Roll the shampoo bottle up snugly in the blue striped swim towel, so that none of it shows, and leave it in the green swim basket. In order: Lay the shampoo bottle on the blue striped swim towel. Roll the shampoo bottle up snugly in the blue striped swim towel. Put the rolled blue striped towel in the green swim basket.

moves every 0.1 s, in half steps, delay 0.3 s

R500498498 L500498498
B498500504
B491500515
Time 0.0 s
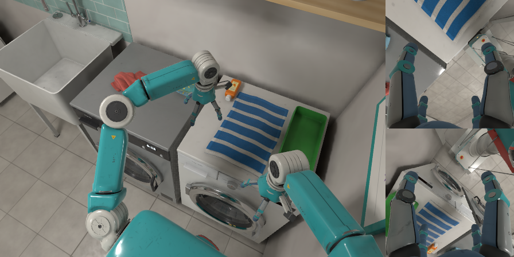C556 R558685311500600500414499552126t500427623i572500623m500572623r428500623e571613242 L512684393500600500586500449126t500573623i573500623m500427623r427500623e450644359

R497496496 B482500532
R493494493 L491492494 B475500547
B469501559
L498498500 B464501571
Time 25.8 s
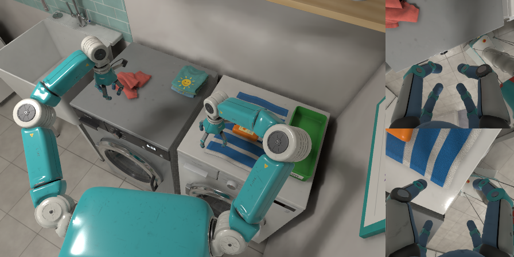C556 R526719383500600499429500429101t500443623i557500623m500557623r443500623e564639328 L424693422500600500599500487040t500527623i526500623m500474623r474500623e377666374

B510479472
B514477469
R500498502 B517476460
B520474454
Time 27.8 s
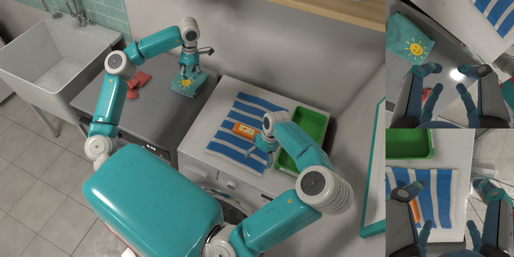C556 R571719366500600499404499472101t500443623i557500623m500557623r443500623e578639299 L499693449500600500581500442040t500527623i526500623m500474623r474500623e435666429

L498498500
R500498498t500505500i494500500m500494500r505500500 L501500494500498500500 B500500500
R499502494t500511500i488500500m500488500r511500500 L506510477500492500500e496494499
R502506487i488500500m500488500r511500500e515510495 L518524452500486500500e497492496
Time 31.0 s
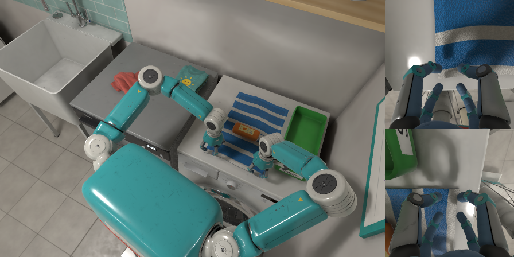C556 R574748361500600499404500472040t500473623i526500623m500527623r474500623e592656303 L525748388500600500596500528040t500527623i526500623m500474623r474500623e464678422

hold
hold
Ri501500501r499500501
L498498498
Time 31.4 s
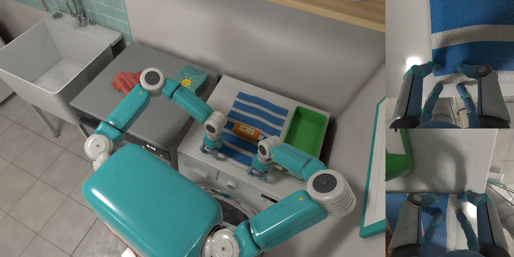C556 R575752361500600500404500472040t500473623i526500623m500527623r474500623e592658304 L525752388500600500596500528040t500527623i526500623m500474623r474500623e465680422

R498502498t500500501r498500501 L498502498
R500506498 L500504500
hold
Rr497500501 L500500500500498500500
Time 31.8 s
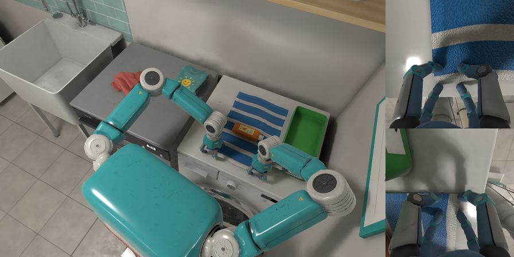C556 R574752362500600500404500472040t500473623i526500623m500527623r474500623e592658304 L525752388500600500596500528040t500527623i526500623m500474623r474500623e464680422

Ri501500500
L500500498500500500500
Rt500505500i496500500m500496500r503500501 Lt500495500i496500500m500504500r504500500
R498502498r504500500 L500500500
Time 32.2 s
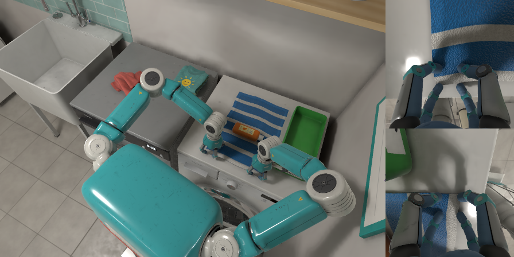C556 R575752362501600501404501472040t500474623i526500623m500527623r474500623e592658304 L525752388500600500596500529040t500527623i526500623m500474623r474500623e465680422

R496502501t500506500i496500500m500496500r504500500 Lt500495500m500504500r504500500
R496502501t500505500i495500500m500496500r505500500 L502500500t500495500i496500500m500504500r504500500
R496502501t500505500m500496500r505500500 L504500499t500494499i496500500m500504500r504500500
R496502501t500505500i496500500m500496500r505500500 L504502499t500494499m500504500r505500500
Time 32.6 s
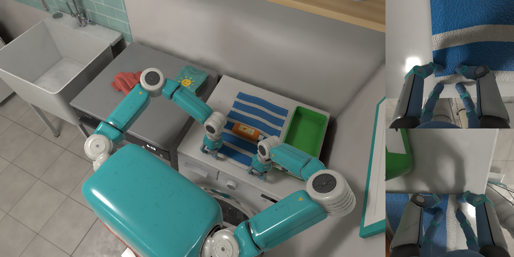C556 R574752362500600501404501472032t500478623i523500623m500523623r477500623e592658304 L525752388500600500596500528033t500523623i523500623m500477623r477500623e465680422

R496502503t500505500i495500500m500495500r505500500 L502502500t500494499i496500500m500504500r505500500
Rt500505500m500495500r505500500 L502500500t500495500m500504500r505500500
R498502500t500505500i495500500m500495500r505500500 L504500499t500495500i496500500m500504500r505500500
R498502500t500505500i495500500m500495500r505500500 L504500499t500495500i496500501m500504501r505500500
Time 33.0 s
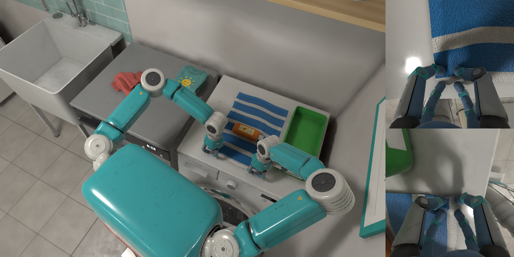C556 R574752363500600501404500472021t500485623i519500623m500519623r482500623e592658305 L526752388500600500596500528023t500518623i519500623m500481623r482500623e465681422

R496502503t500505500i495500500m500495500r506500500 L504502499t500494500i496500501m500504501r505500500
Rt500505500i494500500m500494500r506500500 Lt500494500i496500500m500505500r505500500
R496504501t500506499i494500499m500494499r506500499 L502502500t500494500i494500500m500506500r506500500
R496504503t500501499i492500499m500493499r502500499 L504502499t500498499m500507499r507500499
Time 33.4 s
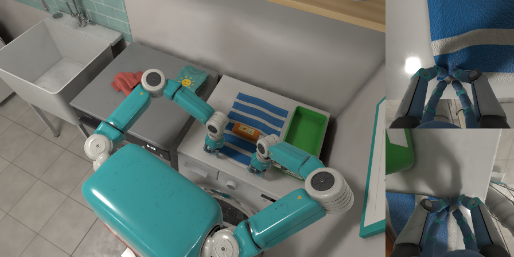C556 R573751364500600501404500472011t500490624i515500624m500515624r486500624e592658306 L527752388500600500596500528015t500513624i515500623m500485624r487500624e466681421

Ri497500499m500492499 L504504499i493500499m500508499r508500499
Rt500509495i488500493m500489494r512500494 Li497500498m500509498r504500498
R500500500t500519489i475500483m500477484r526500484 L502500500t500489495i487500494m500513493r513500493
R500486498t500527482i465500472m500468473r536500473 L500486498t500480488i474500483m500526481r526500481
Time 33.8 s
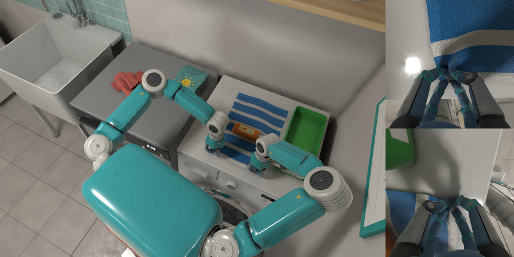C556 R573751364500600500404500472008t500490624i514500625m500511625r486500624e591658307 L528752388500600500596500528011t500512625i513500625m500488625r489500625e467681421

R497472494t500527480i464500470m500467471r536500470 L497472496t500472481i465500472m500534470r536500470
R497464492m500468472r535500471 L495464495t500472480i465500470m500534469r536500468
R497466494 L497466494i466500471m500533470
R498480498t500526481 L499480496t500473481r535500469
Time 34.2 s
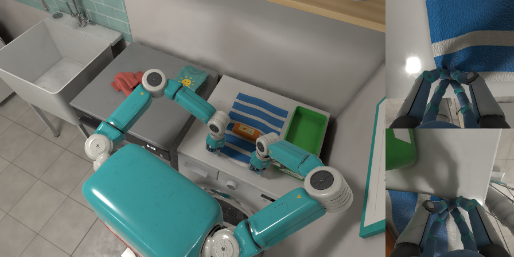C556 R573749364500600500404500472004t500492623i512500624m500509623r488500623e591657305 L528749388500600500596500528006t500510624i511500623m500491624r491500624e466680421

R498492498
Lm500533471
hold
R500498498
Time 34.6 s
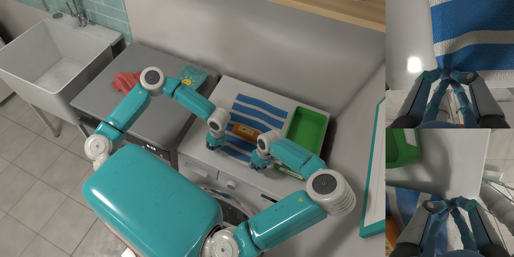C556 R572745364500600500404500472004t500492623i511500624m500509623r488500623e591655303 L528745388500600500596500528005t500510624i511500623m500491623r491500624e466677420

hold
hold
hold
hold
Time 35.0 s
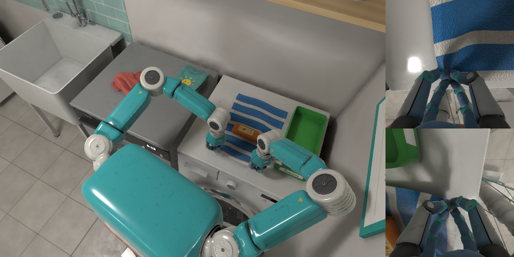C556 R572745363500600500404500472004t500492623i511500624m500509623r488500623e591655303 L528745388500600500596500528005t500510624i511500623m500491623r491500624e466677420

hold
hold
hold
hold
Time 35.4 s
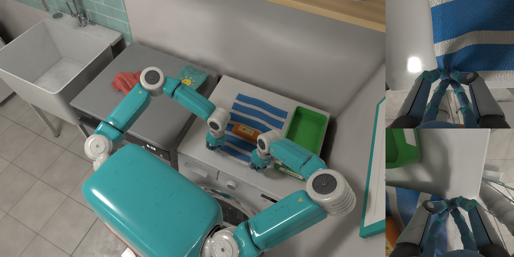C556 R572745363500600500404500472004t500492623i511500624m500509623r488500623e591655303 L528745388500600500596500528005t500510624i511500623m500491623r491500624e466677420

hold
hold
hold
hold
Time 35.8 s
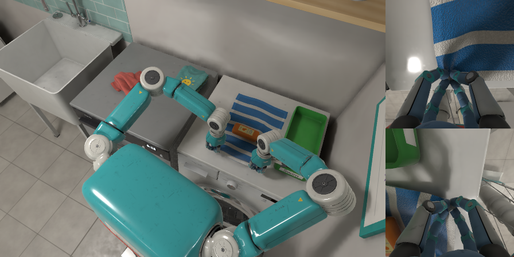C556 R572745363500600500404500472004t500492623i511500624m500509623r488500623e591655303 L528745388500600500596500528005t500510624i511500623m500491623r491500624e466677420

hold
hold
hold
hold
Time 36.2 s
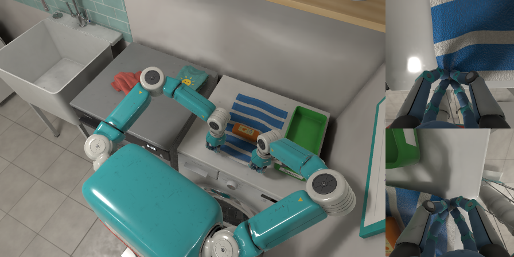C556 R572745363500600500404500472004t500492623i511500624m500509623r488500623e591655303 L528745388500600500596500528005t500510624i511500623m500491623r491500624e466677420

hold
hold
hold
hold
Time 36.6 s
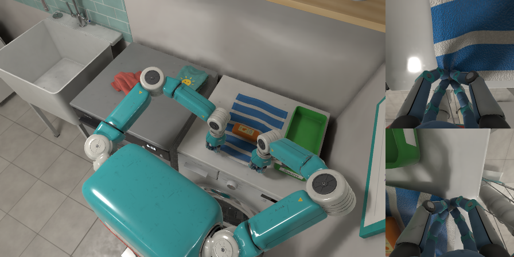C556 R572745363500600500404500472004t500492623i511500624m500509623r488500623e591655303 L528745388500600500596500528005t500510624i511500623m500491623r491500624e466677420

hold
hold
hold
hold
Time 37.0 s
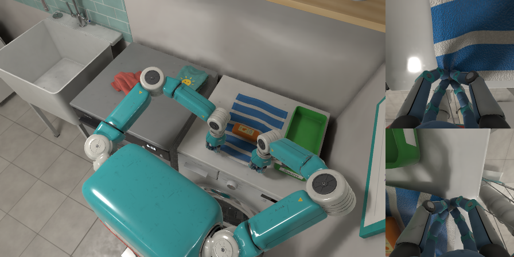C556 R572745363500600500404500472004t500492623i511500624m500509623r488500623e591655303 L528745388500600500596500528005t500510624i511500623m500491623r491500624e466677420

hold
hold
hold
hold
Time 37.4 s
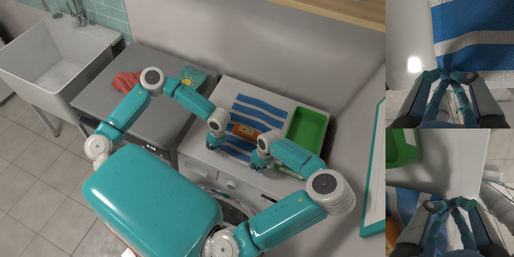C556 R572745363500600500404500472004t500492623i511500624m500509623r488500623e591655303 L528745388500600500596500528005t500510624i511500623m500491623r491500624e466677420

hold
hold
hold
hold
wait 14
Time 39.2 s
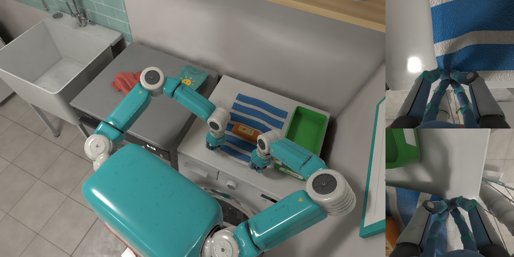C556 R572745363500600500404500472004t500492623i511500624m500509623r488500623e591655303 L528745388500600500596500528005t500510624i511500623m500491623r491500624e466677420

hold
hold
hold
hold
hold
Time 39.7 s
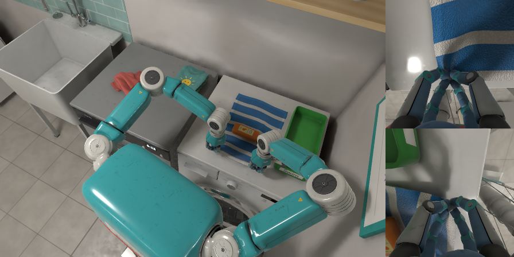C556 R572745363500600500404500472004t500492623i511500624m500509623r488500623e591655303 L528745388500600500596500528005t500510624i511500623m500491623r491500624e466677420

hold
R497496494498500500500 L497494494
R487488476490500500500 L485488476494500503500
R476478456483500497500 L474480456487500506500
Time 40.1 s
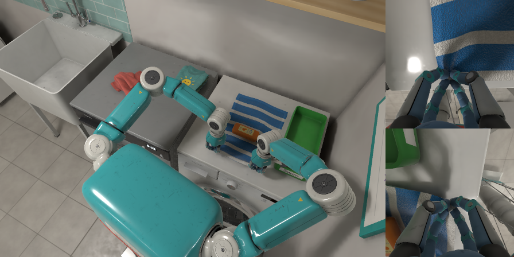C556 R572745363500600500404500472004t500492623i511500624m500509623r488500623e591655303 L528745388500600500596500528005t500510624i511500623m500491623r491500624e466677420

R467472443477502496500 L467474443481500510500
R464470438475504498500 L464472438482500512500
R466470437473502499500 L464472436482500512500i466500472
R466470435473502499500 L466472435480500512500
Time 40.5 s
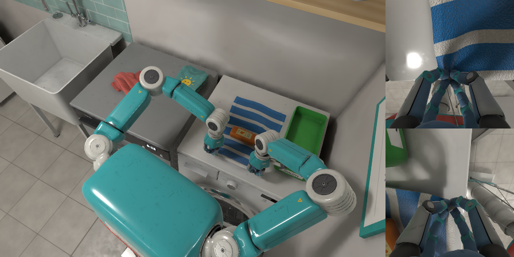C556 R568741355501599489404498473004t500492623i511500624m500509623r488500623e589652302 L523742380496600492596506528005t500510624i511500623m500491623r491500624e465677421

R464470436473502497500e481476497 L464472436479500510500
R467470441475502497500e480476500 L467470441481500510500
R482462471479502498500 L482462471485500509500
R503452506486502501500 L501454504491500506500
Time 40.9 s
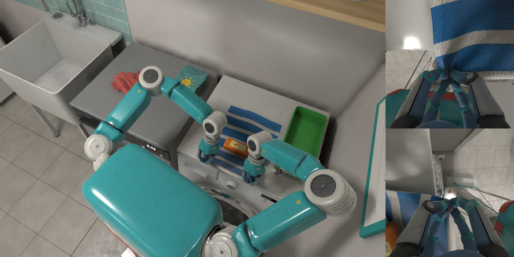C556 R560735341502595470403494475003t500492623i511500624m500509623r489500623e586648301 L516736365488597477595518526005t500510624i511500623m500491623r491500624e465677420

R522452541 L519454539494500503500
R534460563 L532462561
R540476574503500506500 L538476572
R543490577506500511500 L541490576
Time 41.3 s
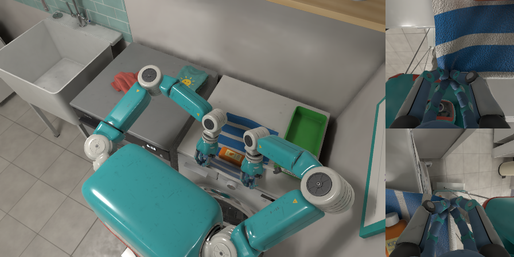C556 R560726341502592460403492477003t500492623i511500624m500509623r489500623e583645302 L516728365484594470594524525005t500510624i511500623m500491623r491500624e464675421

R544508575506500513500 L540508574
R542524572508500513500 L539524570
R536544564509500515500 L534542563
R531556555509500517500e513550538 L528554552
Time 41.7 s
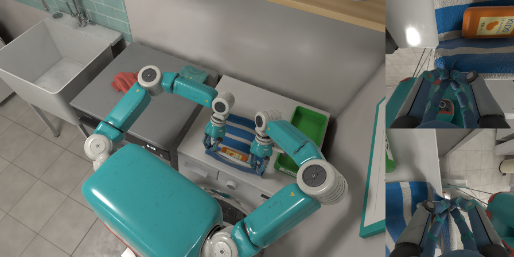C556 R569724358495593463404486477003t500492623i511500624m500509623r489500623e584651310 L524725381484594469594524524005t500510624i511500623m500491623r491500624e465678421

R522562541508500513500 L521560539
R515560526505500507500 L515558528
R509556517 L512554520
R506548513502500502500 L509546517
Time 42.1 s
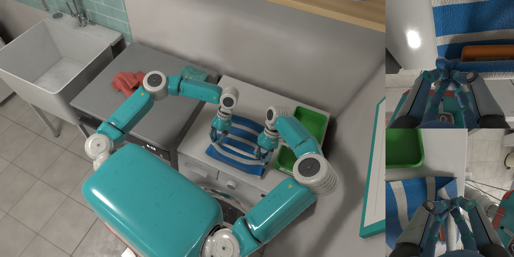C556 R576736370485594468406477476003t500492623i511500624m500509623r489500623e587662319 L531737393484594470594524524005t500510623i511500623m500491623r491500624e468685421

R503526506502500500500 L504526509
R502506500 L498508502
L498500498t500474481
hold
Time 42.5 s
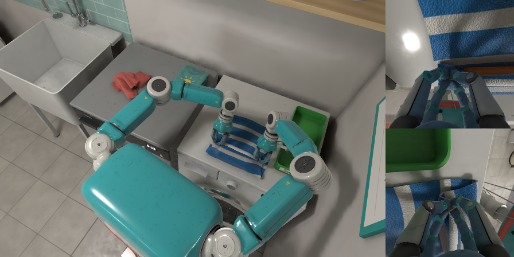C556 R578746373483594470406475475003t500492623i511500624m500509623r489500623e588668322 L533746397484594470594524524005t500510623i511500623m500491623r491500624e470691421

Ri466500471m500469473r534500472 Li467500473r534500470
R502498498t500516489i476500482m500479483r524500482 Lt500484489i477500483m500522482r524500481
Rt500495497i499500495m500501496r502500495 L498498500t500504497i499500496m500499495r500500495
R502498498t500482499i516500499m500519500r484500499 Lt500518500i517500500m500481500r482500499
